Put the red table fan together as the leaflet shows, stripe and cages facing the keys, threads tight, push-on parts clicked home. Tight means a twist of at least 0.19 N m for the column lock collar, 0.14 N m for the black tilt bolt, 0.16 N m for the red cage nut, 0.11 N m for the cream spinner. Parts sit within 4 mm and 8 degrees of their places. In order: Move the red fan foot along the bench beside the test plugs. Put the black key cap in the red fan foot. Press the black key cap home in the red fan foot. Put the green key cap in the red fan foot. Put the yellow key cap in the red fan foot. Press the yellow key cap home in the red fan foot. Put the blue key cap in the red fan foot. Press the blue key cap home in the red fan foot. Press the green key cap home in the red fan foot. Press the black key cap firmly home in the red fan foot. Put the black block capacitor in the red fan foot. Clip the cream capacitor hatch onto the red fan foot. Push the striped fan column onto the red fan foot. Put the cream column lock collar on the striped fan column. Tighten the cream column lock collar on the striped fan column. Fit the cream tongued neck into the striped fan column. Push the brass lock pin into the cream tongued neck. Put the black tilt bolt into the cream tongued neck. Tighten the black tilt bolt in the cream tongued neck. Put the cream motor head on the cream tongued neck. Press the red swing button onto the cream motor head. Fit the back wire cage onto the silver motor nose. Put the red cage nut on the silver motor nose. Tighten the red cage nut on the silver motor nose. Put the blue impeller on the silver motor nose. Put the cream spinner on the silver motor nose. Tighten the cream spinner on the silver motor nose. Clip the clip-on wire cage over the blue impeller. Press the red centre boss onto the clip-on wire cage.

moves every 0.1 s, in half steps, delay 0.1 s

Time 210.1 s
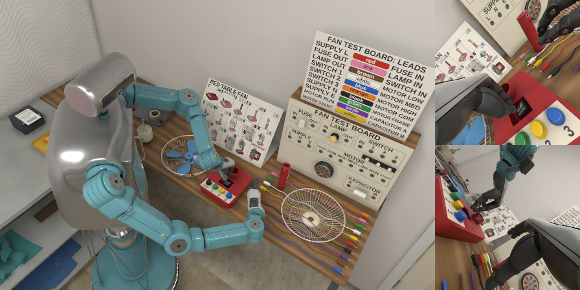C545 R548799469530570564489435576096t515488623i521606624m504606625e472770404 L517804499500600500437500422000t515458624i516445626m506456574e473736543

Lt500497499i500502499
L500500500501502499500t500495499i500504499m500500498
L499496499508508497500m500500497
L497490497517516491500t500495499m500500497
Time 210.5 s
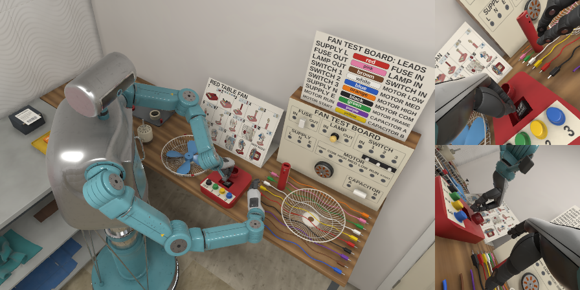C545 R548799470530570564489435576096t515488623i521606624m504606625e472770404 L517804499501600502435503424000t515458625i516446626m506456572e473736543

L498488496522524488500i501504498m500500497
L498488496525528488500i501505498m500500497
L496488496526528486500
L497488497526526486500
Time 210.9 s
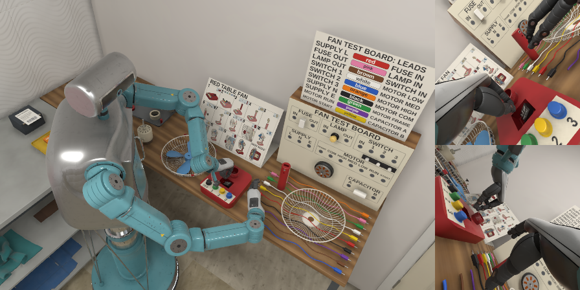C545 R548799469530570564489435576096t515488623i521606624m504606625e472770404 L517801499513597519423522440000t515457625i516446625m506456569e474733540

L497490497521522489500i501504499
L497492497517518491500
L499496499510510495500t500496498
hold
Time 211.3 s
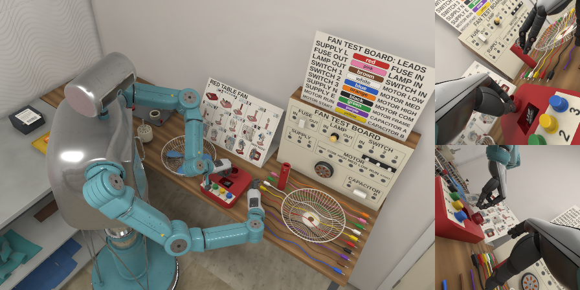C545 R548799470530570564489435576096t515488623i521606624m504606625e472770404 L517800499522593528418534454000t515457625i517446626m506456568e475732538

hold
L500500500500500500500i500504499
Lt500497499i500503499
Lt500511502i499490502m500500501
Lt499532503i498466502m500500504
Lt500551499i498455499m500500506
Lt501542497i500465497m500501504
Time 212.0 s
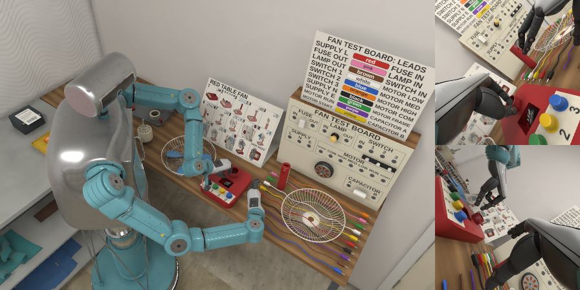C545 R548799469530570564489435576096t515488623i521606624m504606625e472770404 L517799499522593529418534454022t514478627i515424629m506456571e475732538

Lt501526496i501480496m500500502
Li501490497
hold
Li500498499
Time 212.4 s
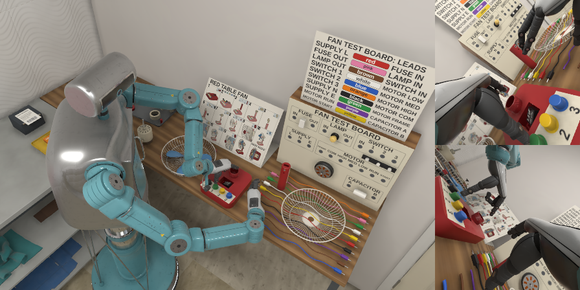C545 R548799469530570564489435576096t515488623i521606624m504606625e472770404 L517799499522593529418534454071t515512623i515396624m506457574e475732538

L503500503
L516504518e500492508
L531508534i500497499e499490518
L536510541e498494523
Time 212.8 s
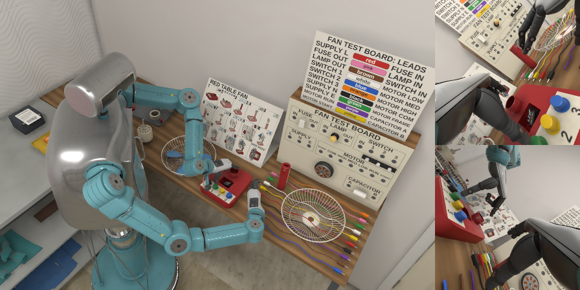C545 R548799469530570564489435576096t515488623i521606624m504606625e472770404 L519800501522593529418534454070t515513623i516398625m506457574e475731540

L533512538
L521520525
L508528512
L502526504
